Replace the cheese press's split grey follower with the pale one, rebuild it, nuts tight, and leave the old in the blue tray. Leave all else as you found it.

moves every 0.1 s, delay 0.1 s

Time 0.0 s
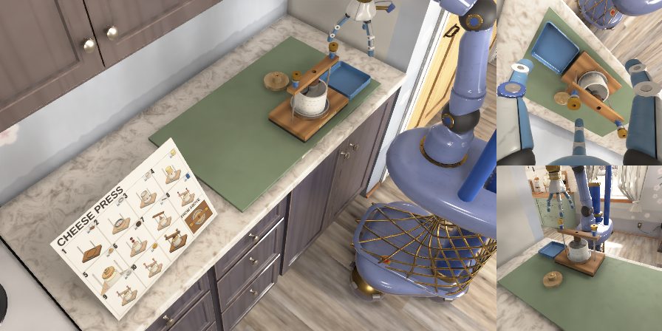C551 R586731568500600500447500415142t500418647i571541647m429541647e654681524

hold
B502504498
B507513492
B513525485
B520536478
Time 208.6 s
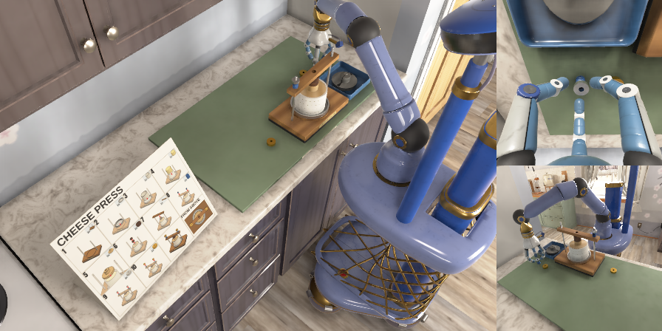C551 R566793616500600500404500471037t500473647i523513647m477514647e584707539

R500506500t500504499i495497498m505497498
Rt500499500i501500500m499500500
Rt500499500
R500500500t500501501i500499501m500500501
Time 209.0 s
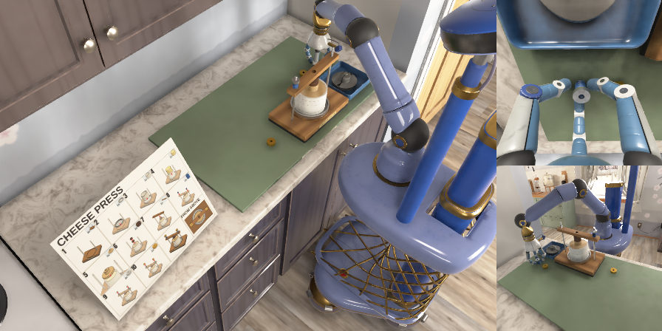C551 R566796616500600500404500471030t500476646i519511646m480511646e583708540

Rt500504501i497498501m503498501e496502499
hold
Rt500506500i495498500m504498500
Rt500506500i495497500m505497500
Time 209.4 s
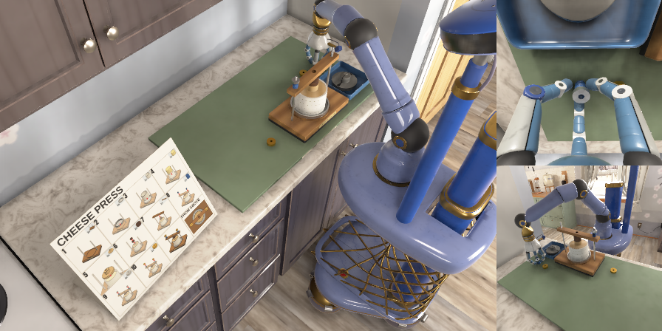C551 R566796616500600500404500471025t500480647i518510647m482510647e582708540

Rt500506500i495497500m505497500
Rt500506500i495497500m505497500
Rt500502499i498499499m502499499
Rt500506497i492496496m507496496
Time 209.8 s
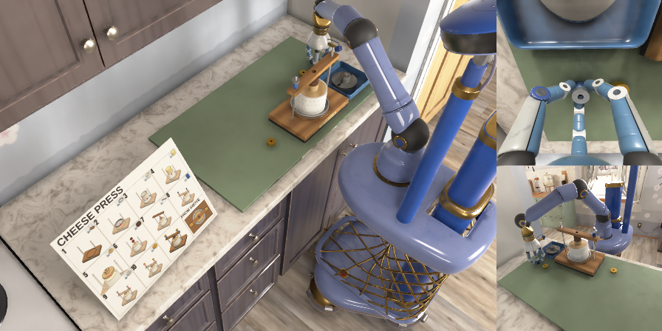C551 R566796616500600500404500471016t500485648i514508648m486508648e582708540

Rt500510494i487492492m513493492
Rt500512494i484490490m516491491
hold
Rm514492492
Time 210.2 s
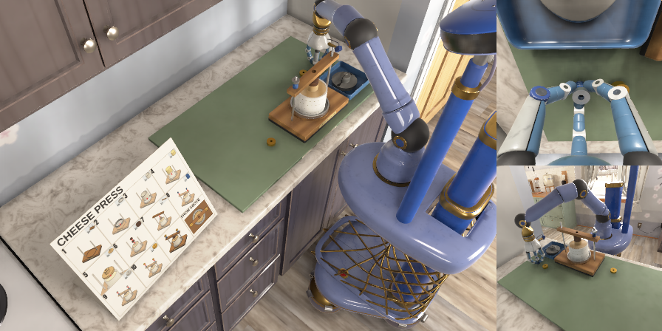C551 R566796616500600500404500471013t500487646i514508647m487507646e582708540

Rm514493492
hold
R500498500
R500493500
R500485499
R500471498
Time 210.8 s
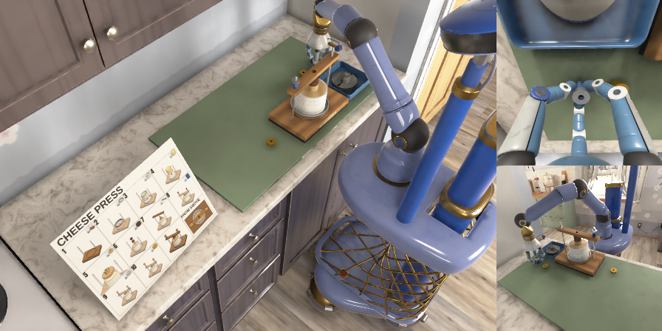C551 R566795616500600500404500471013t500487646i514508647m487507646e582708539

R500457497
R501449493
R502447488
R503447482
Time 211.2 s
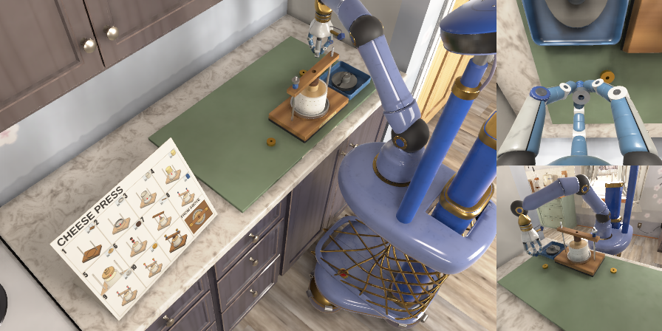C551 R566779615500600501404500471013t500487646i514508647m487507646e585703536

R503449477
R504451471
R504454467
R505458463e514480469
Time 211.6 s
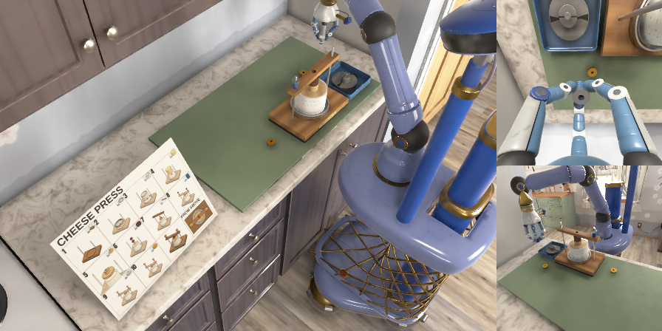C551 R567757605500600501404500471013t500487646i514508647m487507646e591693526

R505461459
R505464456
R506467455
R506474458
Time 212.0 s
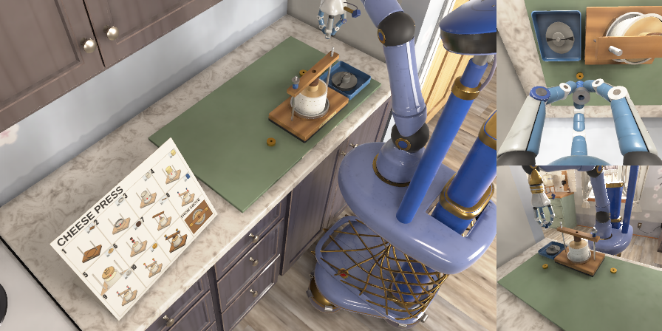C551 R569740588500600502404500471013t500487646i514508647m487507646e599685512

R505481463498499500500m514494492
R503492476
R501500488
R500503495
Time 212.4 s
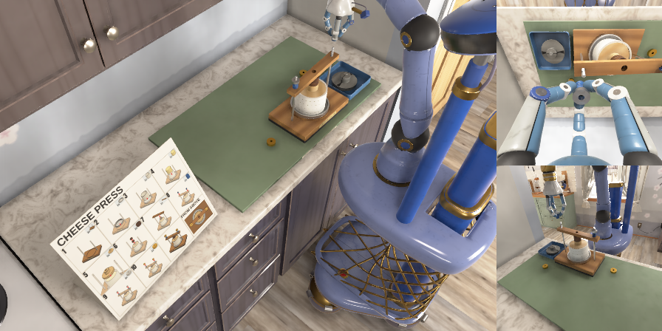C551 R571731573499600501404500470013t500487646i514507647m488507646e610680502

hold
R500500499
hold
hold
R500501500
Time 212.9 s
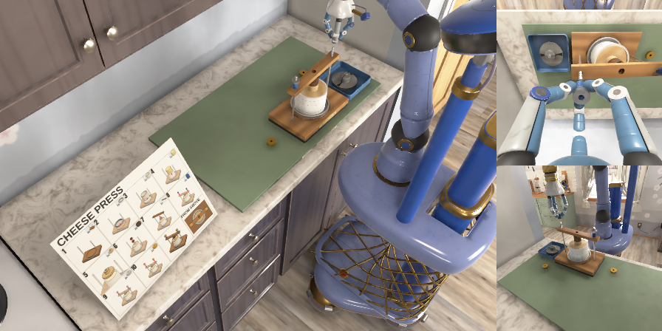C551 R571732572500600500405500470013t500487646i514507647m488507646e611680501

R499504500
R499505500
R499505499
R499505499
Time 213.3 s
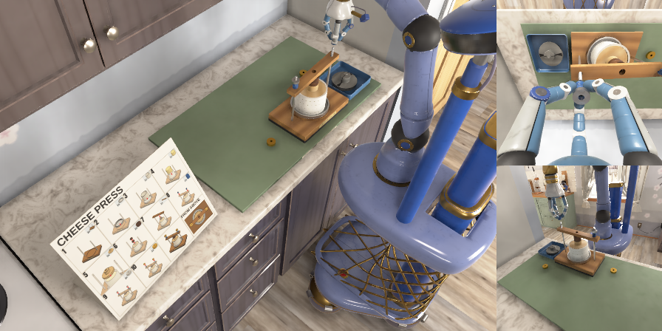C551 R571734572500600500405500470013t500487646i514507647m488507646e611680501

R500506500
R500506500
R500505500
R500505500
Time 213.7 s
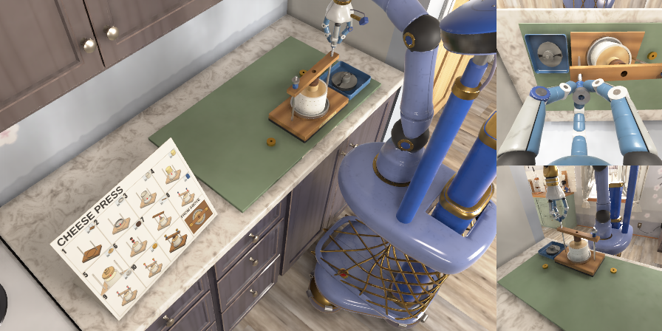C551 R571736572500600500405500470013t500487646i514507647m488507646e611680501

R500505500
R500505500
R500505500t501511494i483491490m513494493
R500505500
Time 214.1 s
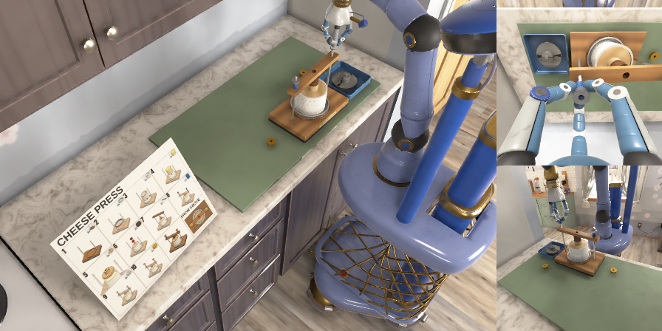C551 R571739572500600500405500470013t500487646i514507647m488507646e611680501

R501505500
R501505500
R501505500
R500505500
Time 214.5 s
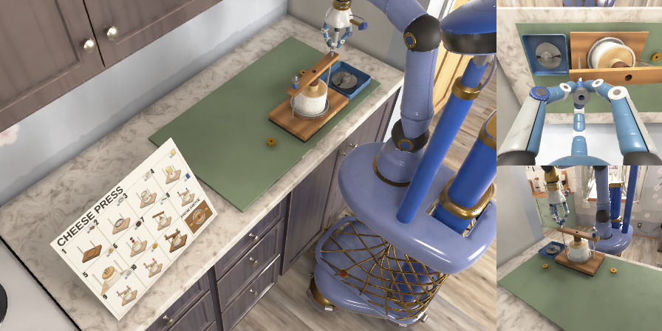C551 R571741572500600500405500470013t500487646i513508647m487507646e611680501

R500505500
R500506500
R500506500
R500504500
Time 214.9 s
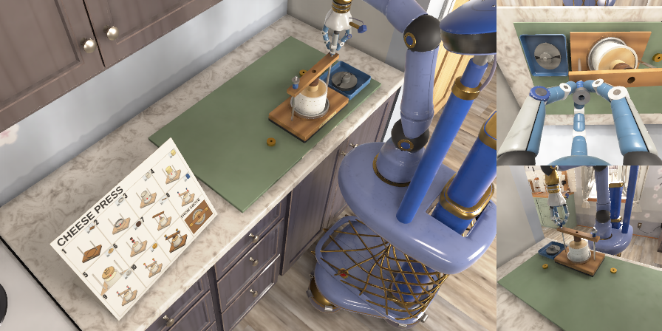C551 R571744572500600500405500470013t500487646i513508647m487507646e611680501

hold
hold
hold
R500501500
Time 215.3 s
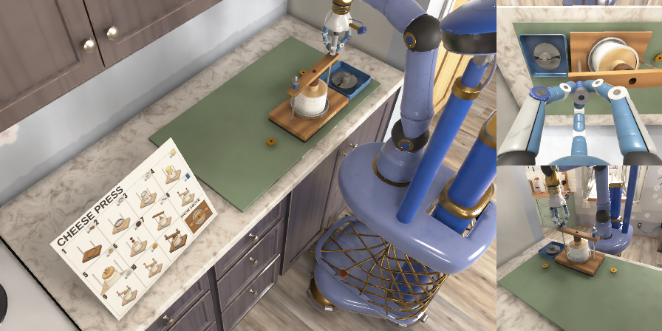C551 R571744572500600500405500470013t500487646i513508647m487507646e611680501

R499503500
R499505500
R500506500
R500505500
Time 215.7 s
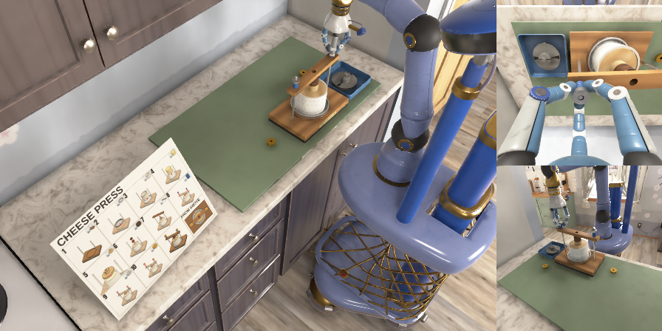C551 R571746572500600500405500470013t500487646i513508647m487507646e611680501

R500503500
hold
hold
R500500500t501510495i483490489m514495493
hold
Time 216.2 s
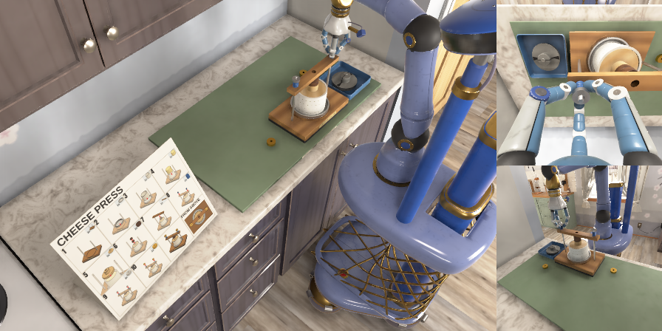C551 R571747572500600500405500470013t500487646i513508647m487507646e611680501

hold
hold
Rt501506498i490494495m508497497
R500499500t500501500i499499500m501500500
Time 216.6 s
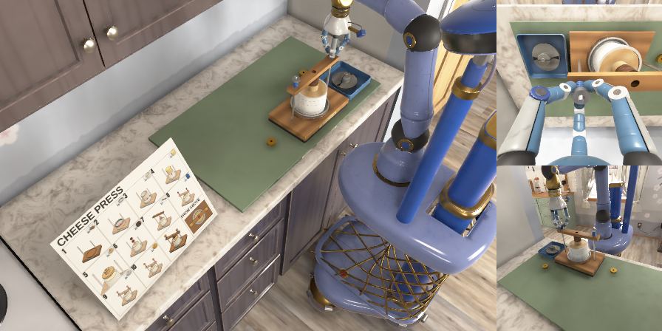C551 R571747572500600500405500470013t500487646i513508646m488508646e611680501

Rt500499500i501500500m499500500
Rt500499499i501501499m499501499
Rt500498499i501501499m499501499
Rt500498500i502501500m498501500
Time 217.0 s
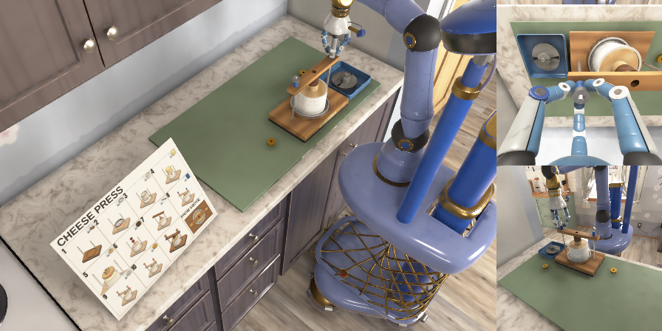C551 R571747572500600500405500470017t500485647i515509647m486508647e611680501

Rt500491500i507504500m493504500
Rt500490500i508505500m491505500
Ri506504500m493504500
Rt500496500i503502500
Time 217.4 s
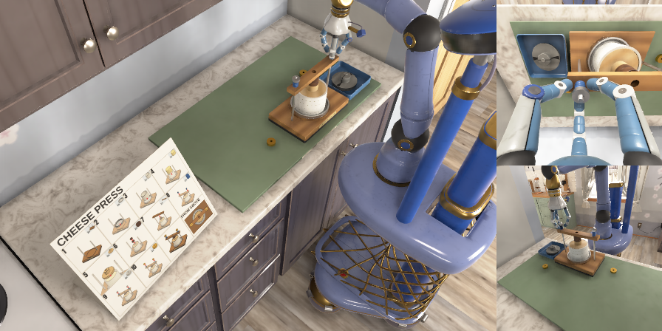C551 R571747572500600500405500470030t500477646i521512647m481511646e611680501

hold
R500499500
R500497500t500496500i502501500m497501500
R500492500
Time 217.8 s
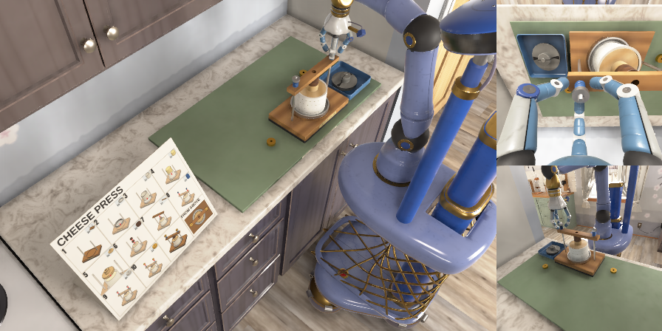C551 R571747572500600500405500470038t500473646i524514647m477514646e611680501

R499486500i502501500
R496479502
R492477506
R483487514
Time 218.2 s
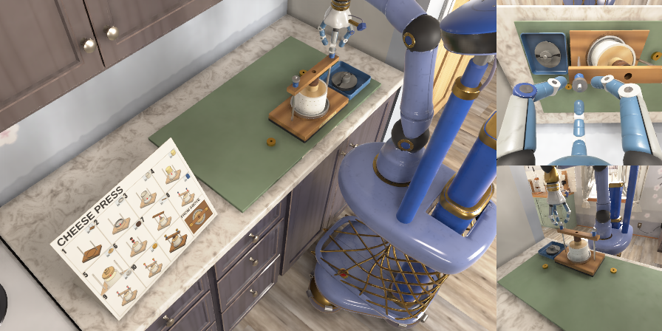C551 R569740572499600500405500470044t500470646i526515647m474515646e611680501

R476503521
R472520529
R474531534
R480537536501501500500
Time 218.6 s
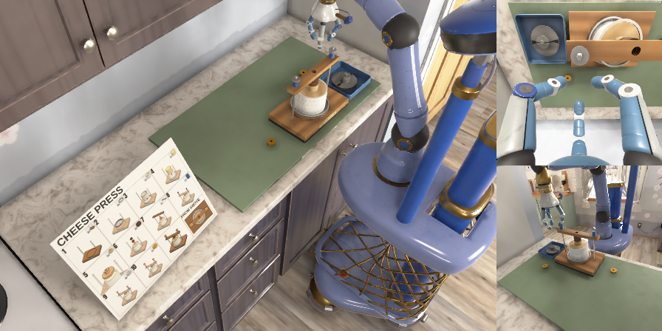C551 R560743582500600499405500470044t500470646i526515647m474515646e599684509

R486541536e472521526
R491544534
R494547531
R496550526
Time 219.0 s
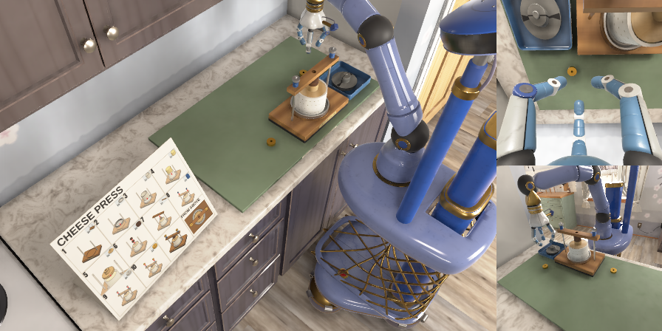C551 R554761597501600499404500471044t500470646i526515647m474515646e587693521

R498551520
R499550513
R500545507
R500532502
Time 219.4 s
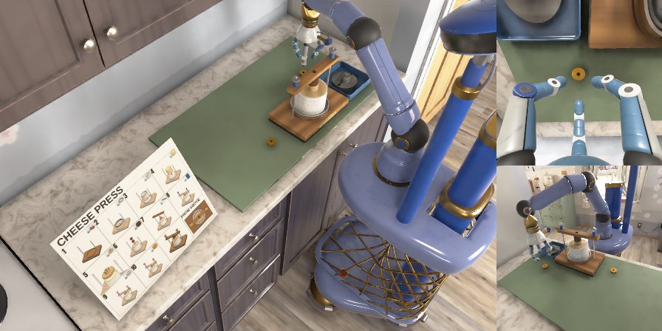C551 R553783605500600499404500471044t500470646i526515647m474515646e582701530

R500519500
R500509500
R501504500
hold
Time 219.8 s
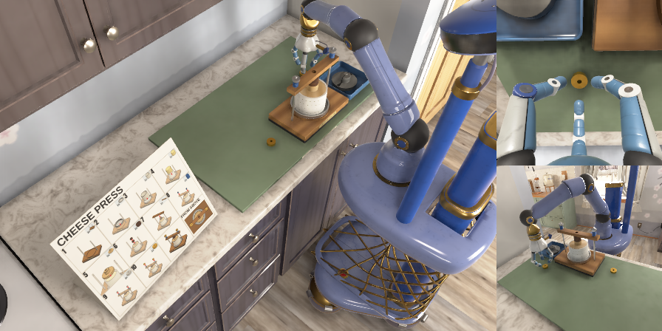C551 R553790605500600500404500471044t500470646i526515647m474515646e580703531

R500500500
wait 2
R500503500
R500507500
R500513500
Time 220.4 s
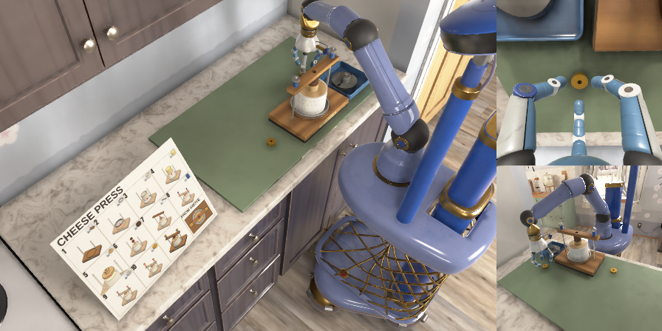C551 R553791605500600500404500471044t500470646i526515647m474515646e580703532

R500517500t500502500i498499500m502499500e493506502
R500515500i497498499m503499499
R500510500t500507498i490494496m509495497
R500505500t500501500i499499500m501500500
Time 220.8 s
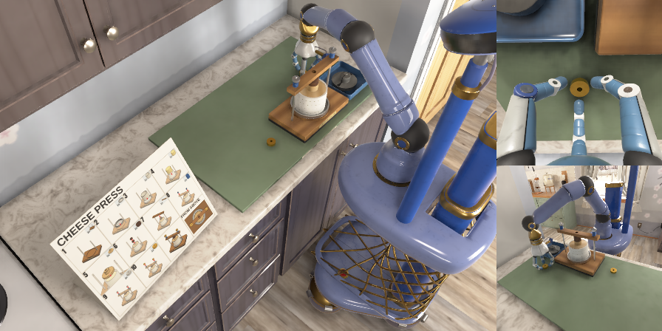C551 R553797605500600500404500471041t500471646i524514646m475514646e578705532

Rt500505499i493496498m507496498
Rt500498501i504503502m497502502
Rt500500501i501501501m499500501
Rt500502501i503502501m497502501
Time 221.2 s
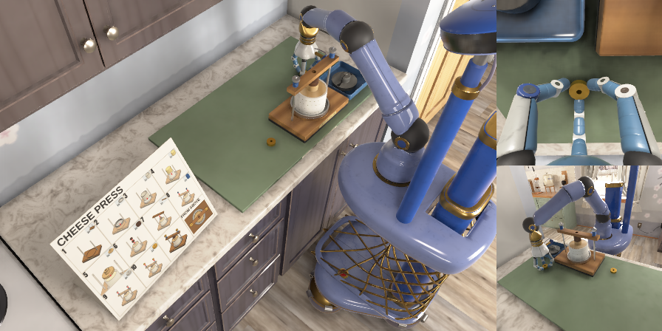C551 R553798605500600500404500471031t500475645i520511645m480512645e578706533

Rm498501501
Rt500504500
Rt500504500
Rt500504500
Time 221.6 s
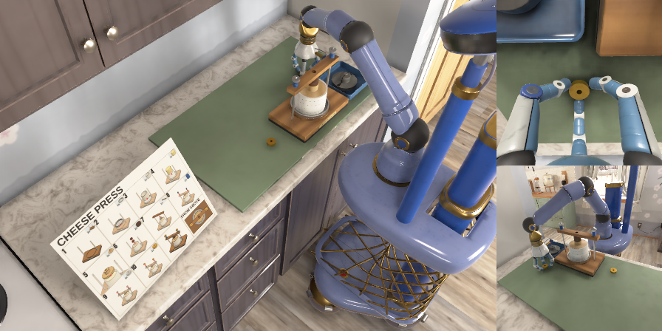C551 R553798605500600500404500471034t500477646i523513646m477513647e578706533

Rt500501500i498499500m503498499
Rt500505497i491495497m510494496
Rt500510494i485491493m517491492
Rt500515493i480489490m520489490
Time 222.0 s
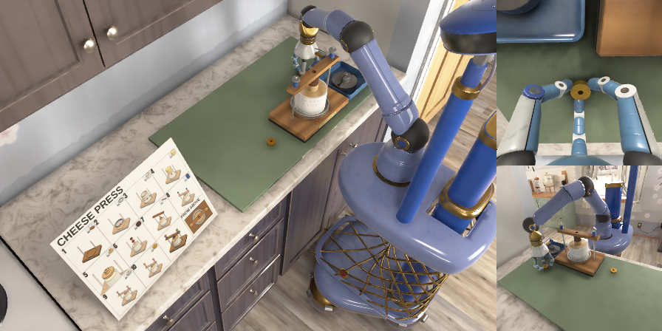C551 R553798605500600500404500471028t500481646i520512646m480511646e578706533

Ri482490491
Ri482490491m517489491
R500499500
hold
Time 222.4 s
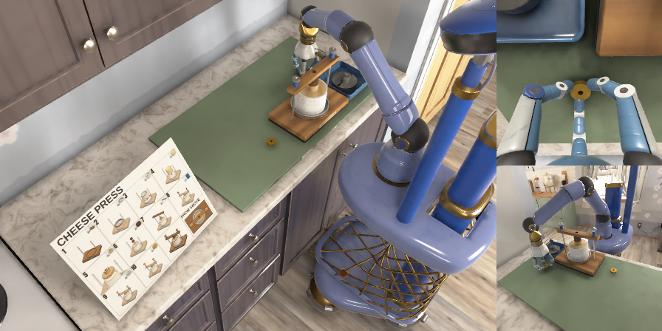C551 R553798605500600500404500471026t500482645i519511645m481511645e578706533

hold
R500493500
R500485500
R500471499
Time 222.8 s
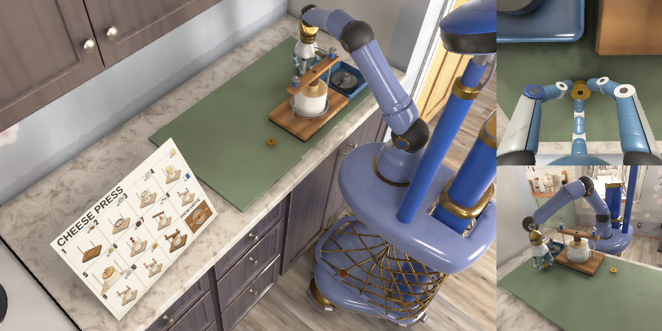C551 R553796605500600500404500471026t500481645i519511645m481511645e578705532

R501459499500499500500
R502451497500493500500
R503447495500486500500
R504445493500478500500
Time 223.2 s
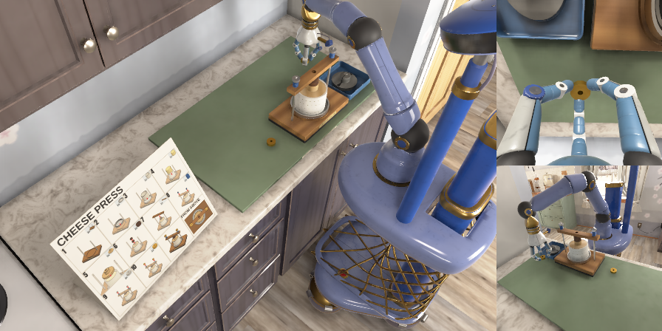C551 R553778604500600501407500464026t500481645i519511645m481511645e582701529

R505446490499472499500
R507447486499469499500
R510450482500468500500
R513453476500468500500e518483480
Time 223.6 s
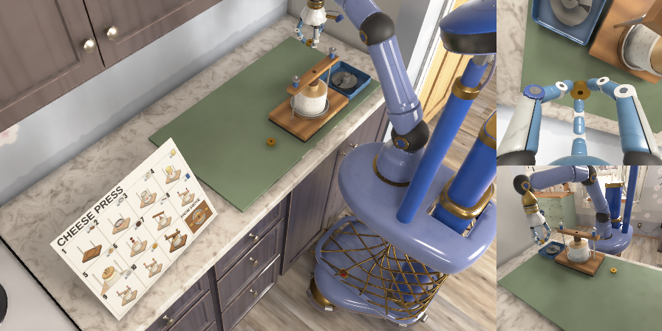C551 R556756599500600500429500430026t500481645i519511645m481511645e589694525

R516456470499468500500
R518463464499468500500
R521471460499468500500
R521481460500469499500
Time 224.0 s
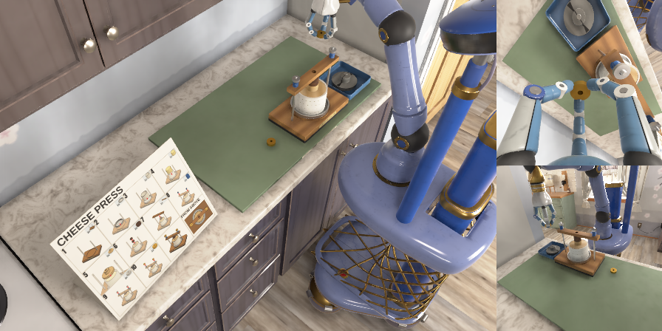C551 R563738586499600501468500405026t500481645i519511645m481510645e599686515

R519490464500470499500
R513498475499475499500
R507504487499482500500
R502505496499490500500
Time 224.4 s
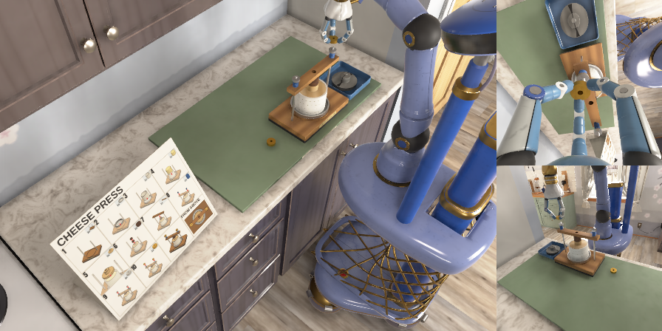C551 R570734573500600501507501400026t500481645i519511645m481510645e611680503

R501502498
hold
R500500499
hold
hold
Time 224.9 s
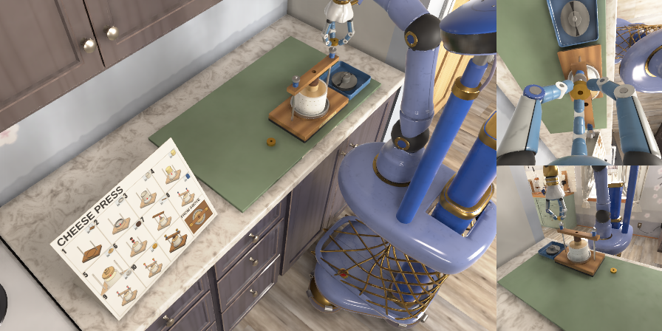C551 R570736572500600500513500401026t500481645i519511645m481510645e612680502

R500504501500499500500
R501507501
R501507501
R500506500
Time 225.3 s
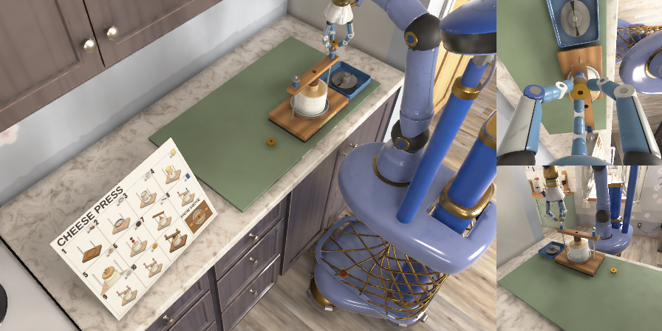C551 R570738572500600500514500401026t500481645i519511645m481510645e612680502

R500505500
hold
hold
R500501500500525500500t500513494i483490491m516489492
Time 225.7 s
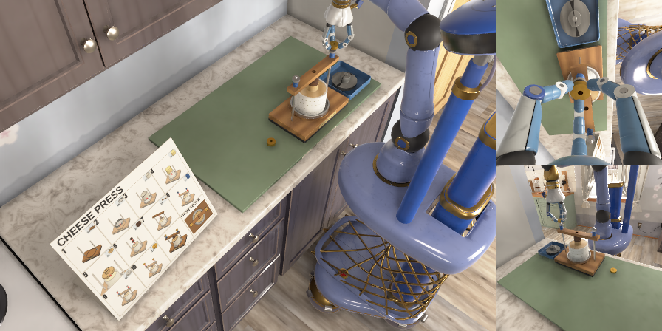C551 R570739572500600500514500401025t500482645i519511645m481511645e612680502

R501501500500550500500
R501501500500560500500t500512495i483491492m514489493
R501501499499561500500
R501501499499561500500
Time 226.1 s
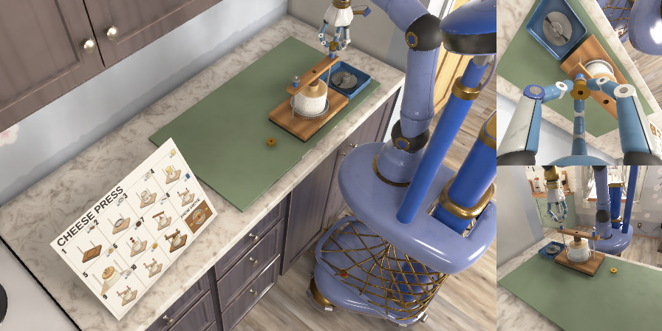C551 R571739572500600501448500415026t500481646i519510645m481510645e612680501

R501501499499561499500i485492492
R501501499499561499500
R500501499499561500500
R500501499500562500500i485492493
